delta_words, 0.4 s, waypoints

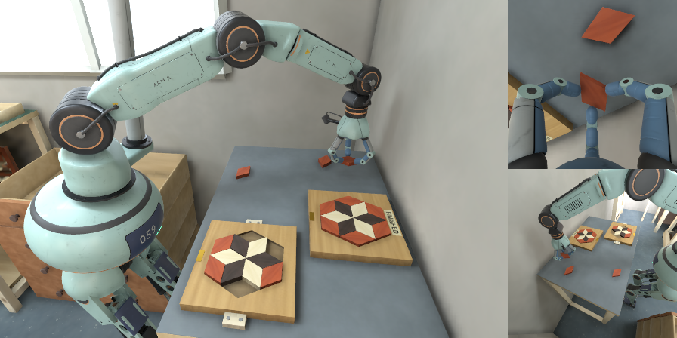R 281 458 780, 1 100 1, 95 -1 31, 39, tips 0 -27 132, 25 15 133, -24 13 132. Base. Camera 509, -1 53 85, 100 2 0

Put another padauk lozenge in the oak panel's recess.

R left 104 up 2 near 100 ccw 1 close 15t500502499i497498499m503500499 B500500500
